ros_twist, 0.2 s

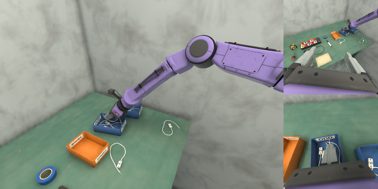R 591 -659 56, 65 -28 -70, -39 -92 1, 0. L 486 5 403, 40 -75 -52, -91 -36 -19, 94. Camera 516 -58 540, -16 -85 -51, -98 18 0

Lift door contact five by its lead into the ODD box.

right_twist: {linear: {x: -0.001, y: -0.003, z: -0.041}, angular: {x: 0.02, y: 0.03, z: -0.01}}
right_gripper: {position: 0.000}
left_twist: {linear: {x: 0.000, y: -0.001, z: 0.000}, angular: {x: 0.00, y: 0.00, z: 0.00}}
left_gripper: {position: 0.094}
